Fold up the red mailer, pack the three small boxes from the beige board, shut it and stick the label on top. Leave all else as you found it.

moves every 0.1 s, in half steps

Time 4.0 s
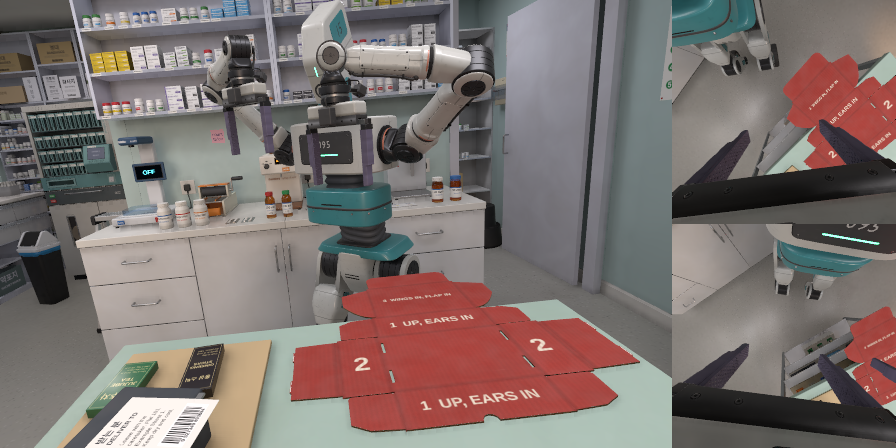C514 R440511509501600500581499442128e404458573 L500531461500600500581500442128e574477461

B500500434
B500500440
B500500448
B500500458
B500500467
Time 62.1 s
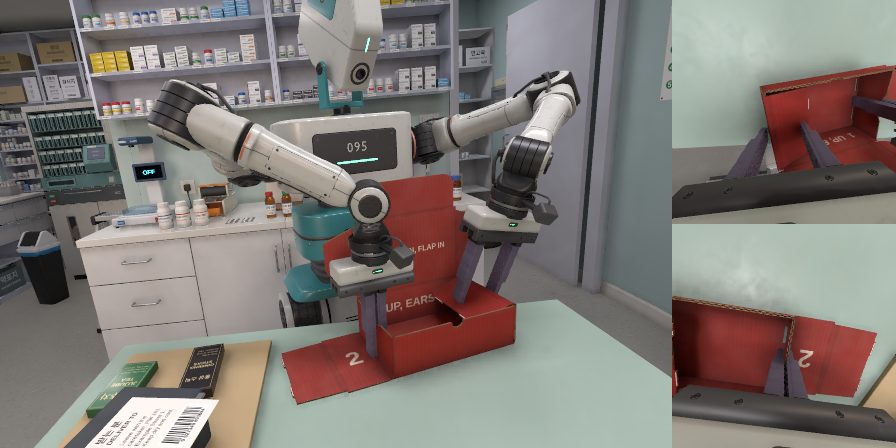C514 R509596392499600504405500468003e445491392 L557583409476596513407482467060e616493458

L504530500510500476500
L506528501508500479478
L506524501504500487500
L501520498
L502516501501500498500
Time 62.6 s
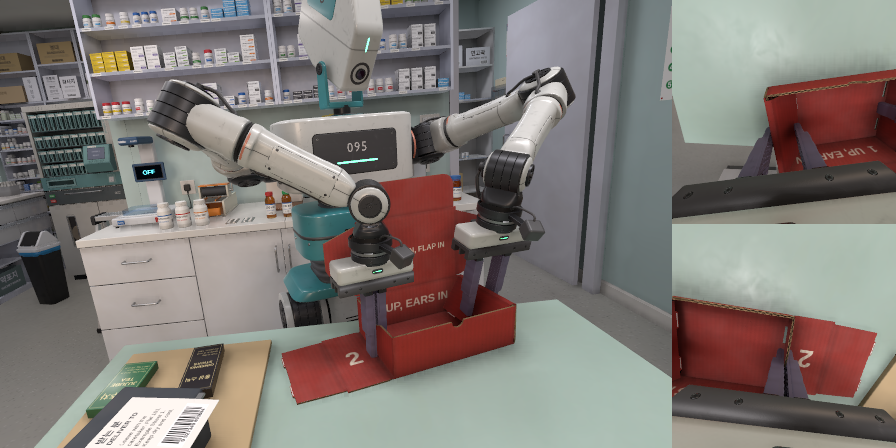C514 R509596392499600504405500468003e445491392 L559588410489598518406496467038e609492451

L504516502502500496482
L508518502503500495500
L504522500502500496490
L508526502501500498490
L510528503501498498490
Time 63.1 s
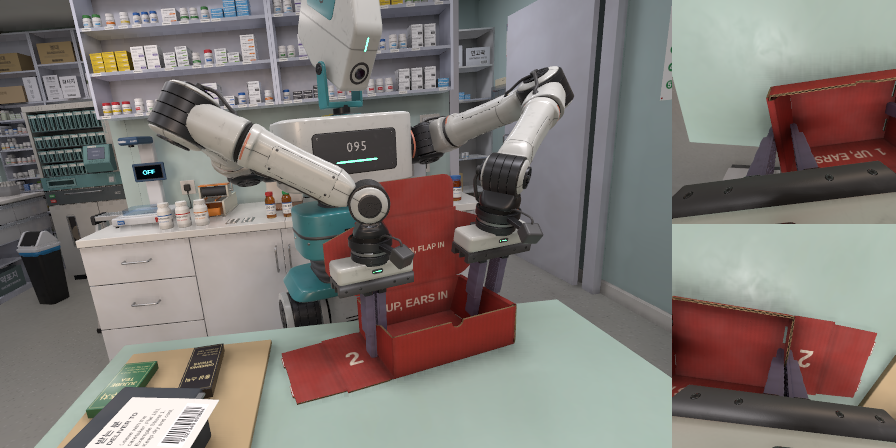C514 R509596392499600504405500468003e445491392 L560589410493598519405499468025e608492450

L513532504
L515534505
L515536505
hold
hold
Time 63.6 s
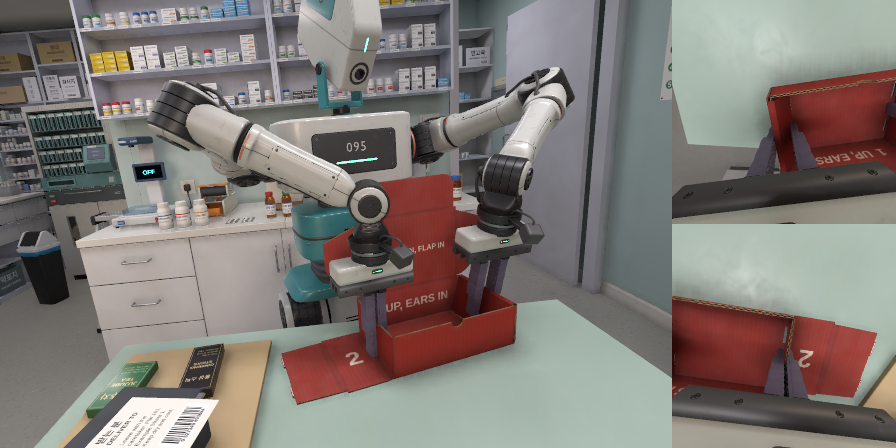C514 R509596392499600504405500468003e445491392 L561590410492598518405498468025e609492451

hold
L515530505504498496500
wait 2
L515528505e493502492
L515526505
L515524505
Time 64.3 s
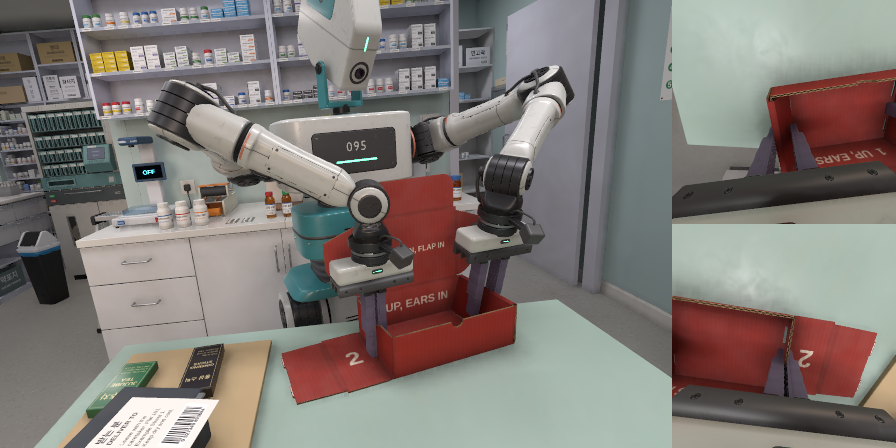C514 R509596392499600504405500468003e445491392 L561590410491598518405497468024e609492451

L515522505
hold
hold
L515520505
L515518505
L515516505
L515514505
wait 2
L515510505
L515506505
L515504505
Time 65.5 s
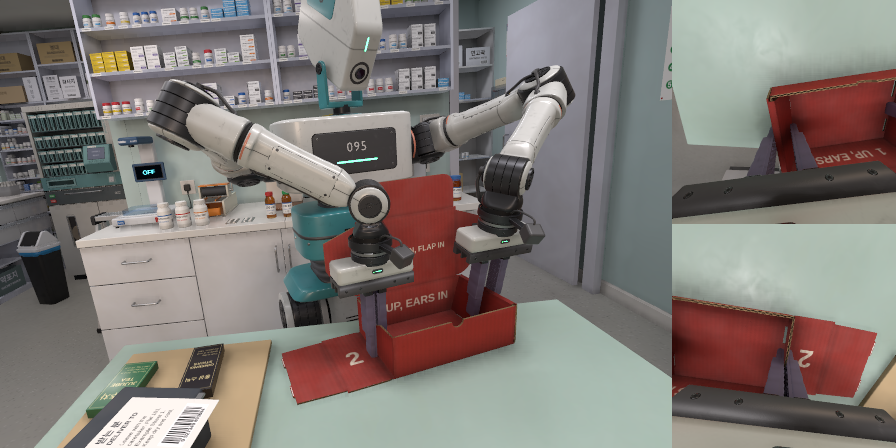C514 R509596392499600504405500468003e445491392 L561590410491598518405497468024e609491451

L513500504
L514496503
L511494501504498496490
L509496500504498497490
L509498500502498496490
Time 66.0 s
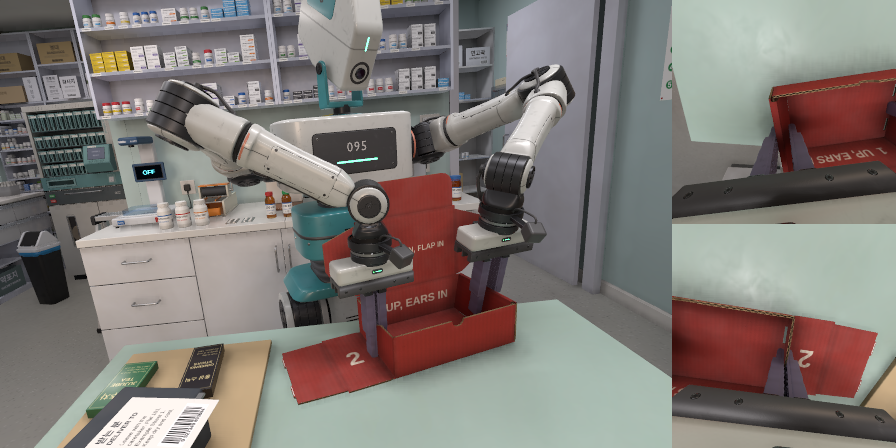C514 R510596392500600504405501468003e445491392 L562589411492598519405499467017e609491451

L509500500501498498491
L504500500501498498492
L504500500501498498493
L504500500501498498493
L504500500503500499493
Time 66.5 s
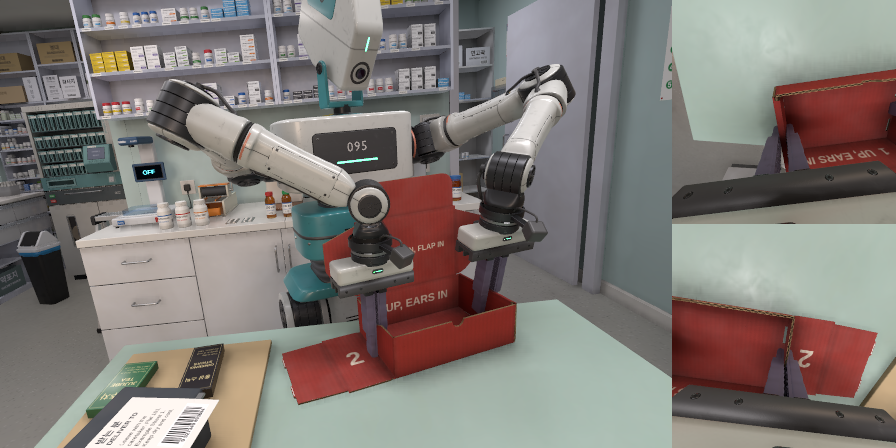C514 R510596392499600504405501468003e445491392 L562589411493598519406500467009e609491451

L501500498503500499495
L499500497500498500495
hold
hold
L503506495502500496500
L505514494503500490500
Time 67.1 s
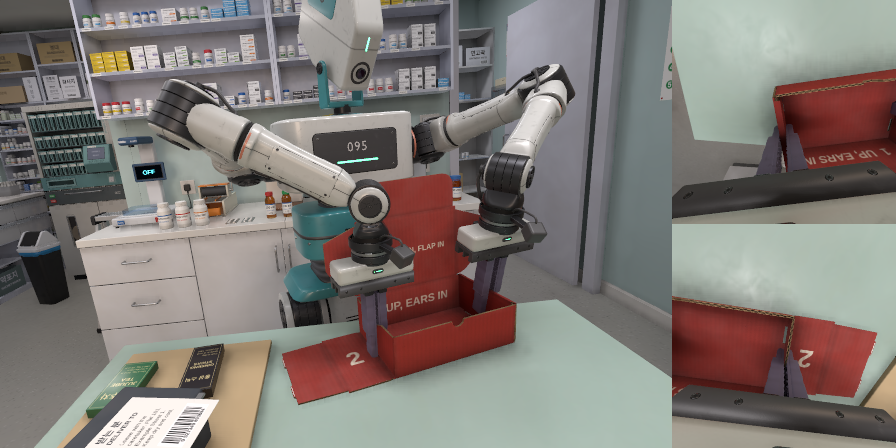C514 R510596392499600504405500468003e445491392 L562589411494598520405501467009e608491451

L507520495504500488500
L510526494506500483500
L512532495508500479500
L514534494508500475495
L515534496509500469494e448514461
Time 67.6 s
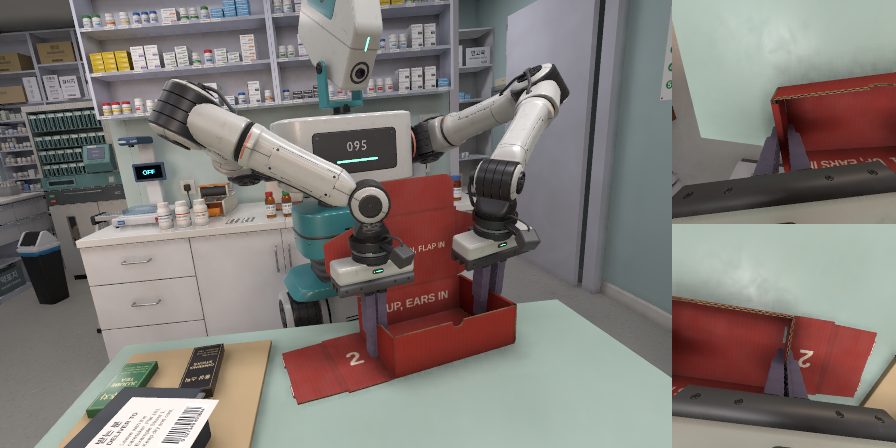C514 R510596392499600504405500468003e445491392 L563591411502597523406509468014e602491446

L514530498510500467517e451526460
L513526497509500478500
L501502498503500495496
L497494496496500512500
L494488495492500525500
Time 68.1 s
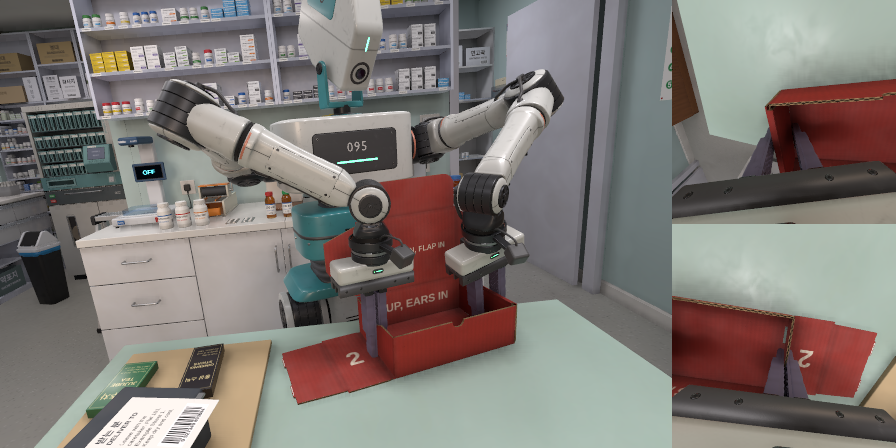C514 R510596392499600504405500468003e445491392 L564593410513596526407521469032e599494443

L494484495489500530500
L493480496489500530500
L496460494495500520500
L500438491
L501426489
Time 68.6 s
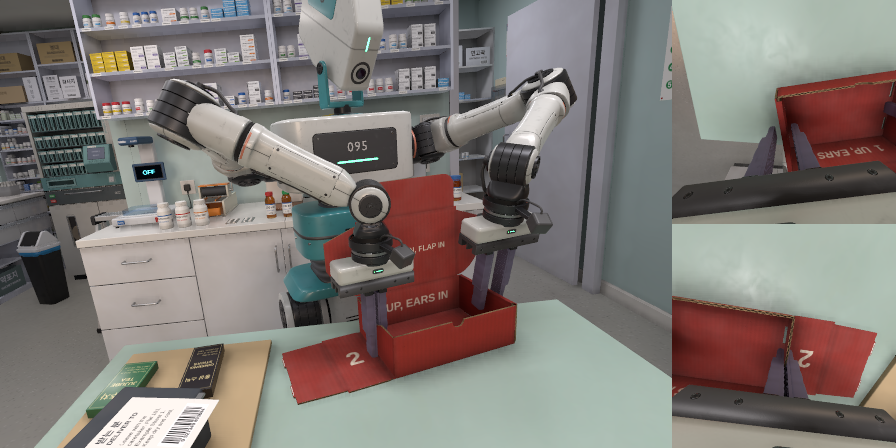C514 R510596392499600504405500468003e445491392 L563583409493598519405500468028e610491452

L503432490
L501458494
hold
hold
hold
hold
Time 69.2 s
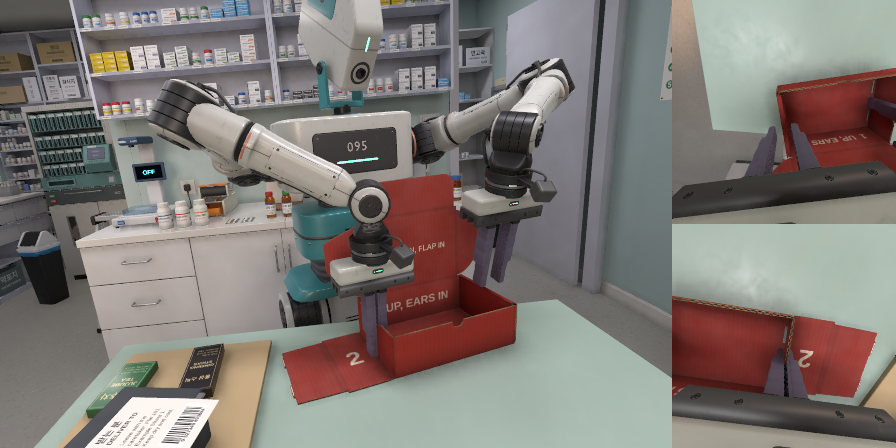C514 R510596392499600504405500468003e445491392 L564573408494598520405500468028e610487454

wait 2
L502504496
hold
L501502498
hold
L499502497500500500472
L500504496
L498506495
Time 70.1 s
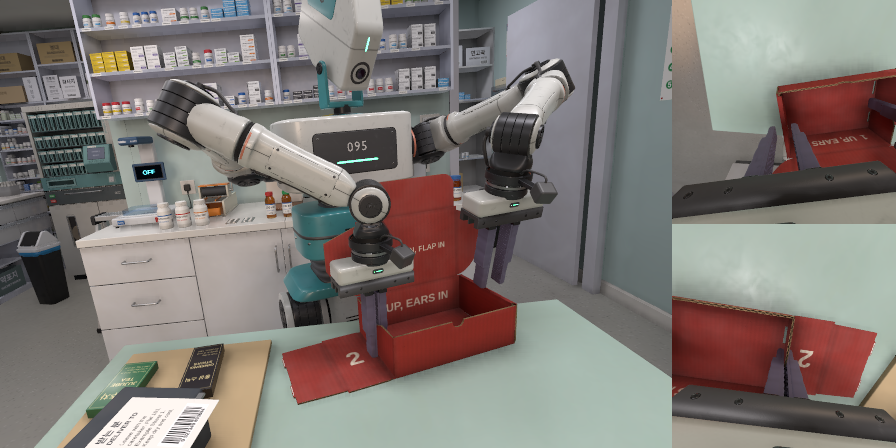C514 R510596392499600504405500468003e445491392 L564574408494598520405500468028e610488454

L498508495
L498510495
L500516496
L499524497500502500500
L499528497
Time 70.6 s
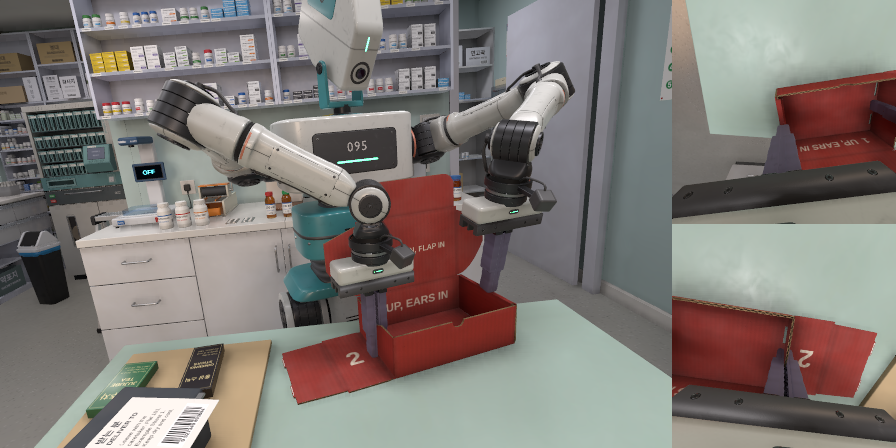C514 R510596392499600504405500468003e445491392 L563577407494598519405500469000e609489452

R495522502502500501515 L501532498
R497516501 L503532499502500501500
R498510499 L503532499
R501504498
R502500496
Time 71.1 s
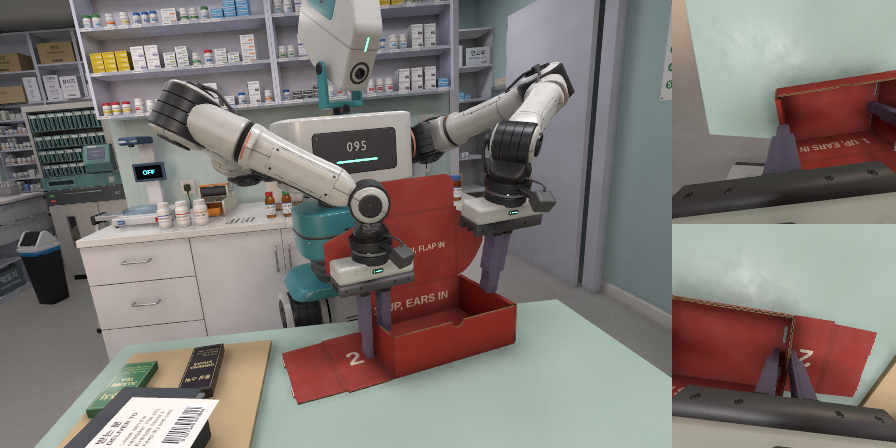C514 R509596392499600504405500468018e445491392 L563577407494598519405500469000e609490452

R502498496
hold
hold
hold
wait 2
R504456491
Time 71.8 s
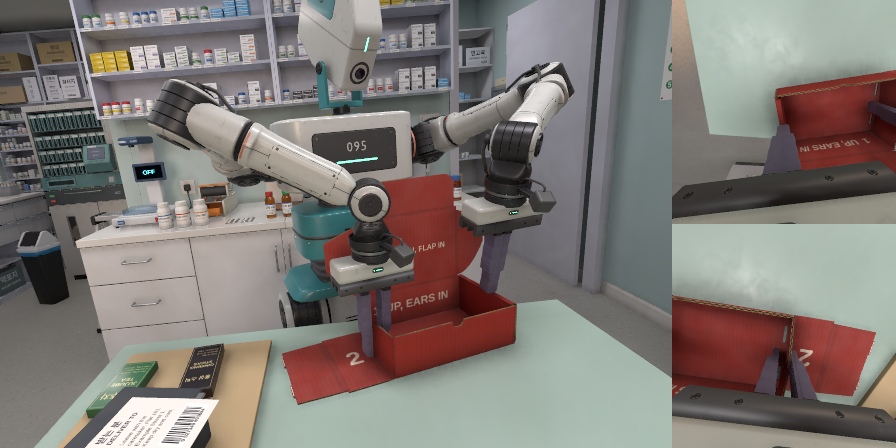C514 R509594392498600505405500468018e445491392 L563577407494598519405500469000e609489452

R504410484502500501482 L503530499
R496396480504502497500
R479408479508502493500 L503528499
R449436477518500482500
R423464475530500472500 L503526499
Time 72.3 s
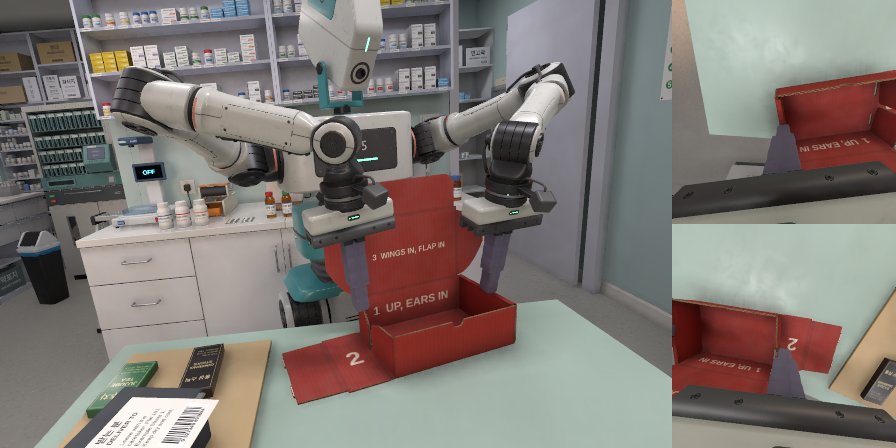C514 R504571387506599511405509469000e430485396 L563577407493598519405500469000e609490452

R411482473534500468500
R409488472532500467500 L503524499
R406502473524500474500
R404518472517500484500e431540535 L503522499
R404534472511500492500e448528532
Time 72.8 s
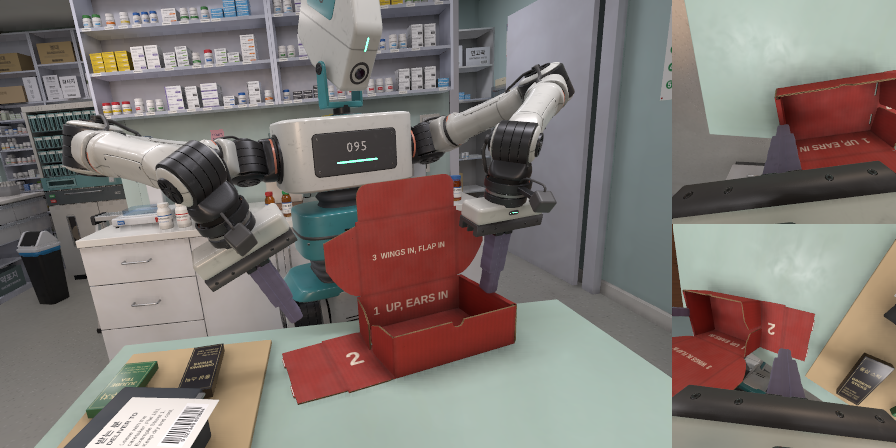C514 R476570380532588535412542476000e400499404 L563577407494598520405500469000e609490452

R414548475 L503520499
R449560486 L506520501498500508500
R487566496 L513518502495500515500
R506566501 L516516504494500517500
R511562501 L518516505496500516500
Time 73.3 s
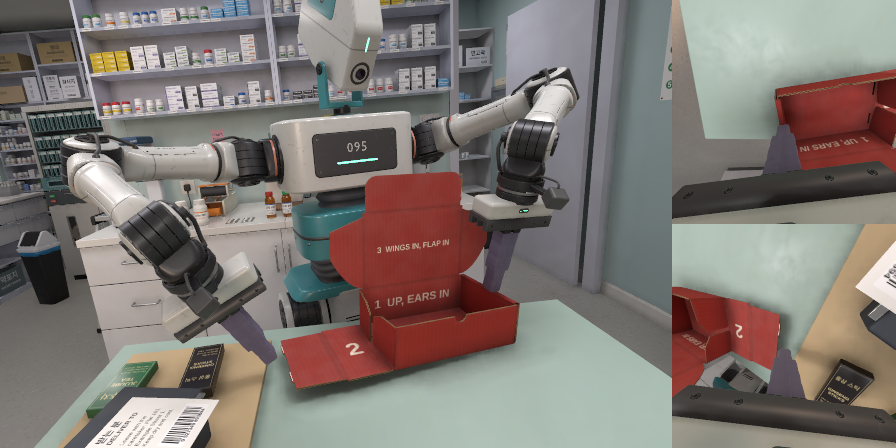C514 R467586378532587536412542476000e396506406 L565577408484597516406489469000e615491457

R519540503 L511516501497500510500e517510515
R530514506 L506516501
R536502509
R535498511498500499540 L503516499
R530482508498498495540 L499516497504500493500
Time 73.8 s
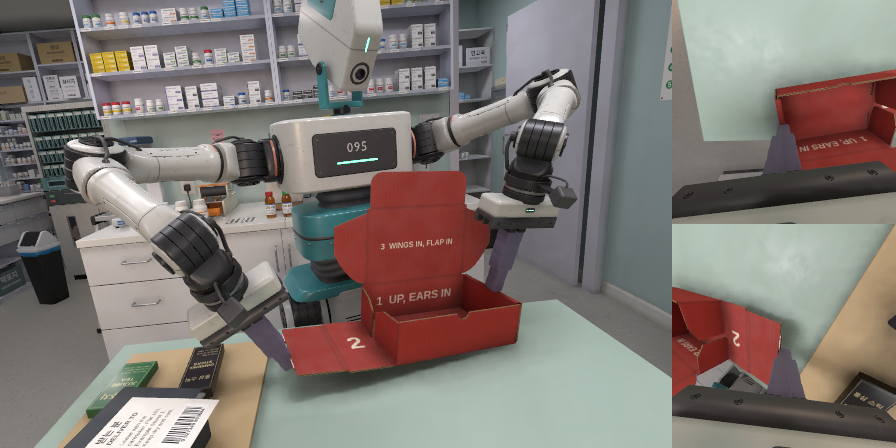C514 R474590380532588535412542476000e399507404 L566577408481597515406486469000e617492460

R528462507498496490540e495484506 L492518498507500486500
R524454505496496489540 L490520497507500481500
R522452505496496489540 L490520497506500483500
R528448507500498491540 L494520499505500489500
R539446511504500493540 L494520499
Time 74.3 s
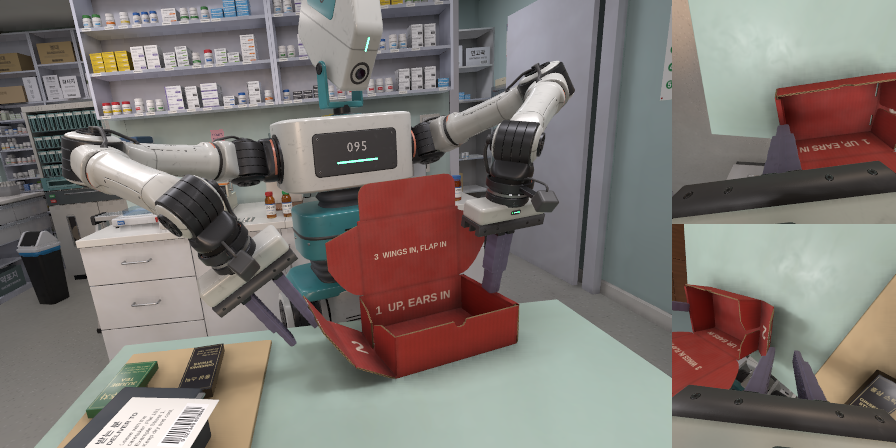C514 R482576382539585535418549472044e398504405 L564577407495598520405501469000e609489453

R553454515503500495527
R560464519503500495500
R564476519
R569486519502500496500e538484479
R571498520
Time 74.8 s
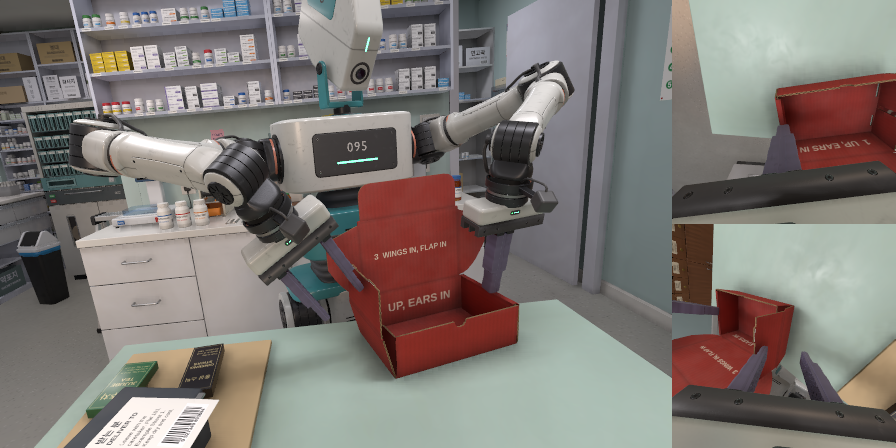C514 R499568388542583536419552473060e405500401 L564577407495598520405501469000e609489452

R570510522
R566524520
R561536517
R545540513498500504500
R530538508497500510500
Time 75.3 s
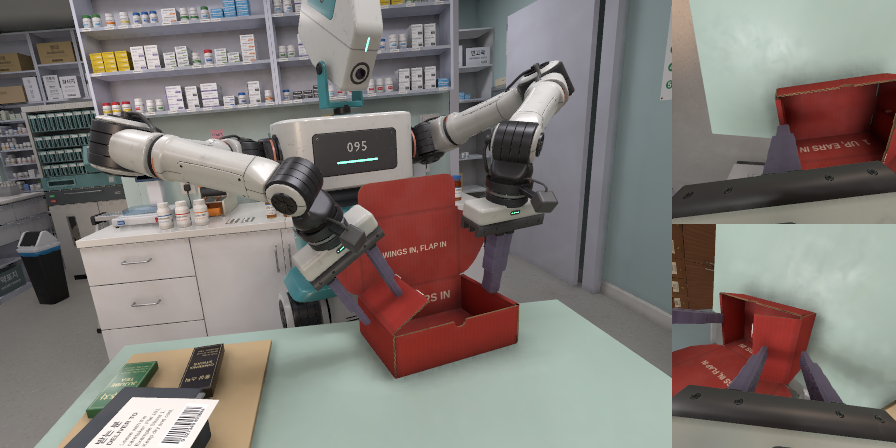C514 R514575393540584535418550473060e417500395 L564577407495598520405502469000e609489452

R516532504495500520500
R507526499491500527500
R504522497488500532500e571458493
R502524496489500535496
R500528496490500533500
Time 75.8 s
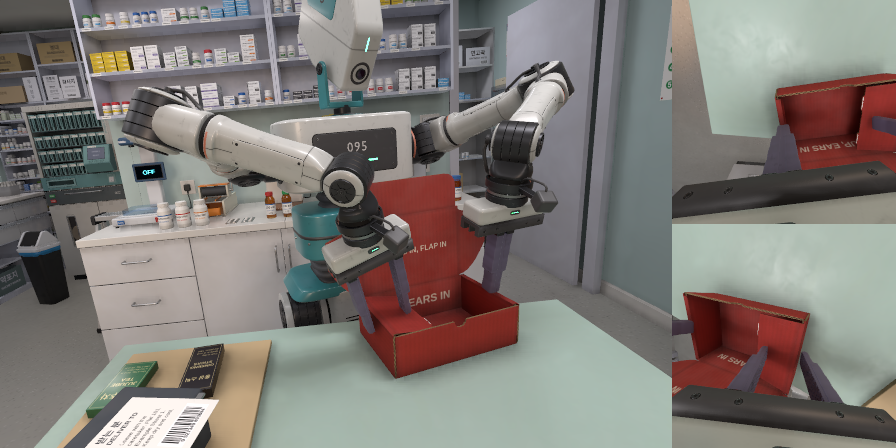C514 R516582394516595527408524470060e435492392 L564577407495598520405501469000e609489452

R497532496490500529488
R496530496492500525500
R494528495493500519477
R496524496496500512500
R501518498499498506500
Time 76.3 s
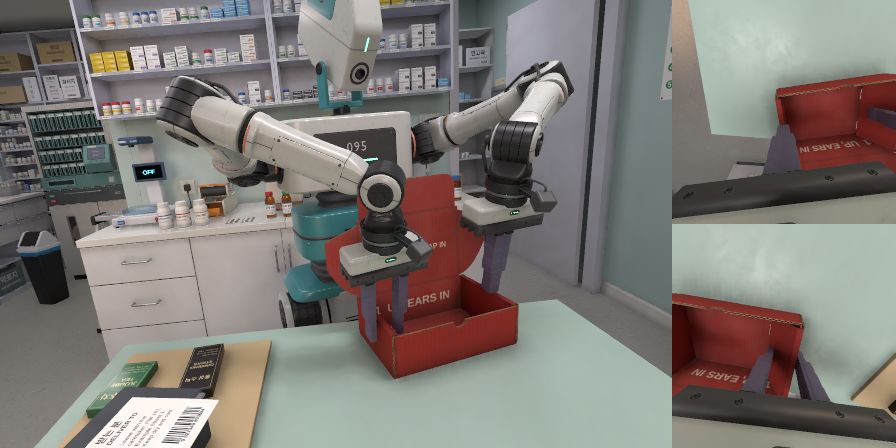C514 R514588393498598521405504469039e448490392 L564577407495598519405501469000e609489452

R498518499500498504500
R496518498499500502490
R491514496498500504482
R493508496500500504490
R493506496501500503490
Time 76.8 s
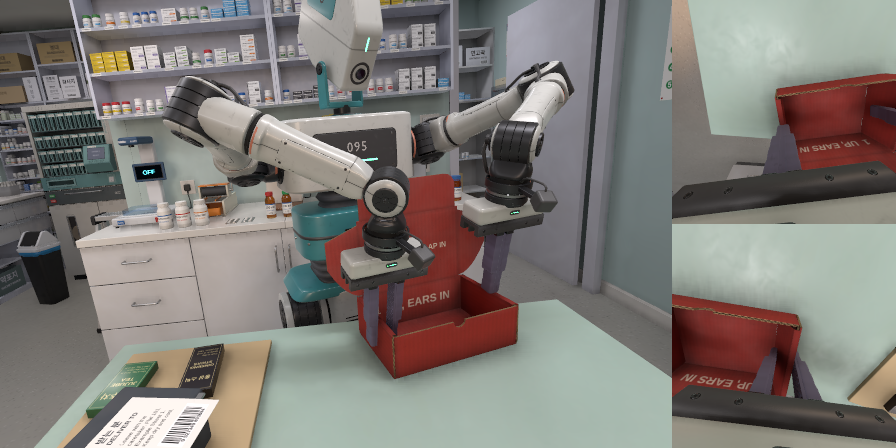C514 R512590392494598520405500469025e450491392 L564577407494598519405501469000e609489452

R491504496501500503490
R489502495501500503490
R487500496
R487500496500500504490
R491500496500500504490
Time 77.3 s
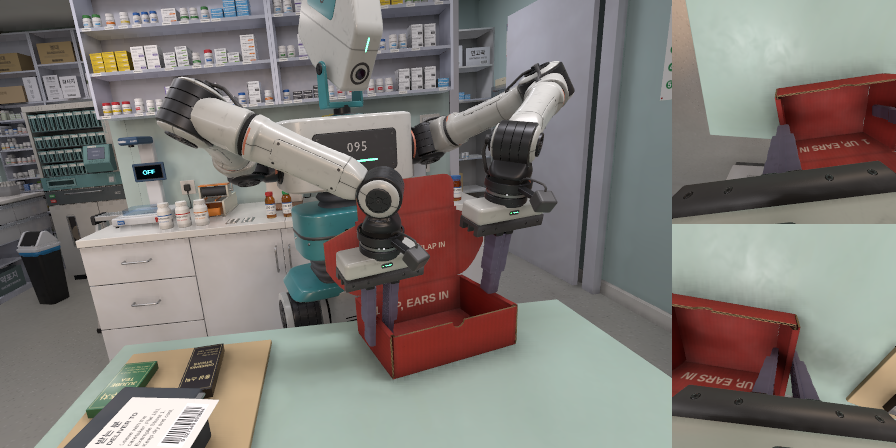C514 R511589392496598520405502469020e448491392 L563577407494598519405500469000e609489452

R493502496499500506490
R495502497499500506490
R496502498498500504491
R496502498498500504492
R496502498500500504492
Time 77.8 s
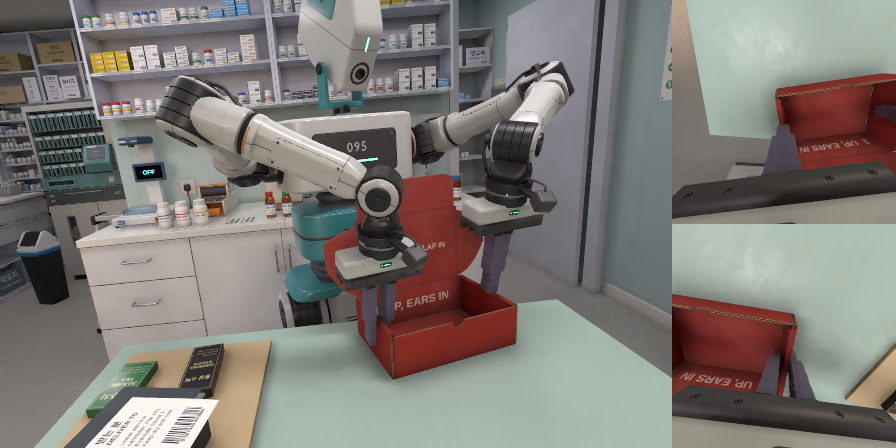C514 R511589392495598520405501469015e448490392 L563577407494598519405500469000e609489452

R498502499501498503493
R500504500501498503494
R500504500499500502494
R503504499499500502495
R504504500499498502495
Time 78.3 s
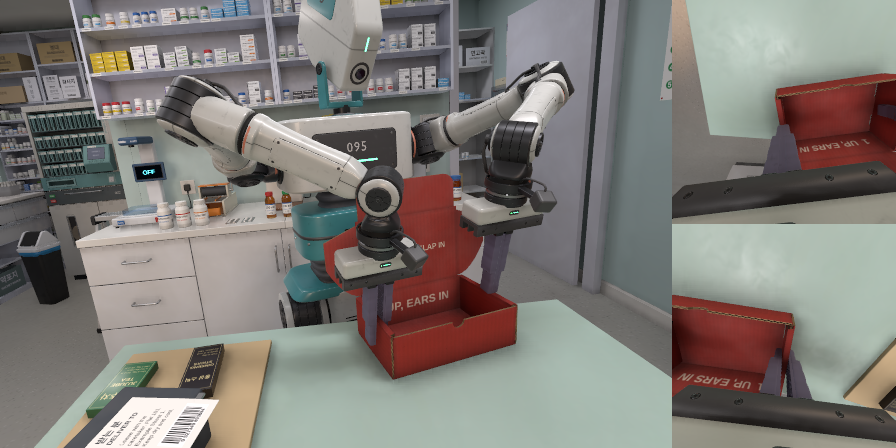C514 R510589392493598519405500469009e448490392 L563577407494598519405500469000e609489452

hold
R504504500
R503510499500498504500
R500516500497498510500
R498524499496498513500
R496530498495498518500 L501520503502500501500
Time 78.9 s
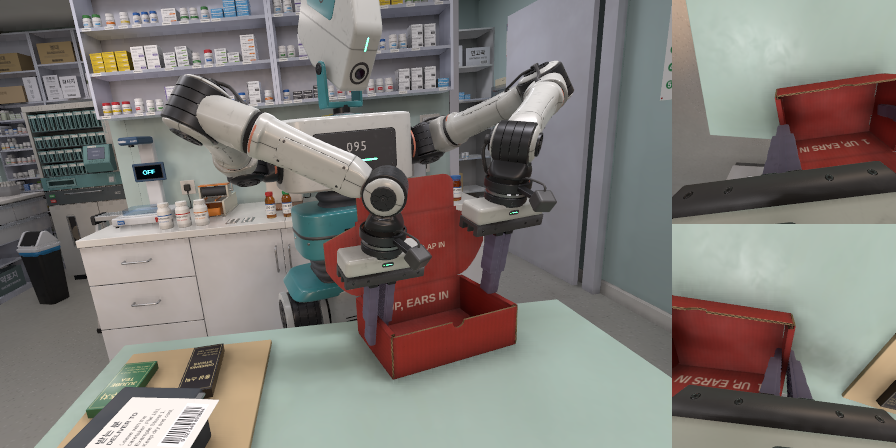C514 R510589392491598519405497469009e451490392 L563577407494598519405500469000e609489452

R496536498495498520500
R495536497493498523494
R493534496492498530493
R492532498491498531517e567530505
R496526500495500522500e542530501
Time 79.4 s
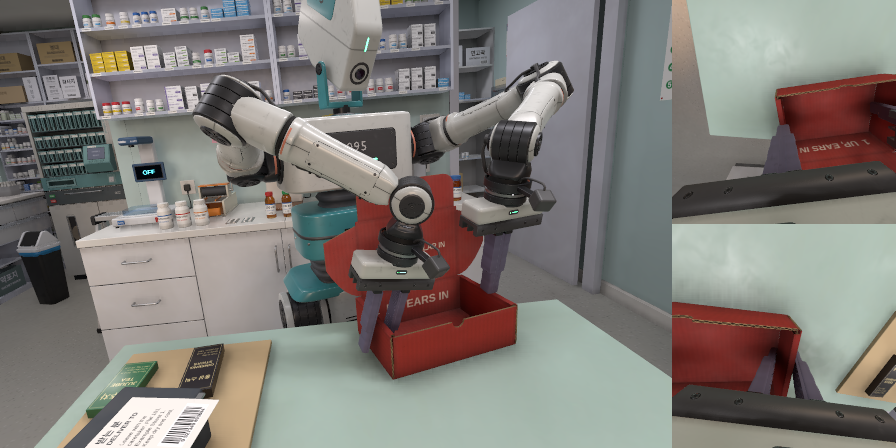C514 R508594391472595512408477469032e463493393 L563577407494598518405500469000e609489453

R501500498499500506496
R504494500504500487500
R509488500509500473500
R511484501511500470500
R511480501511500470500
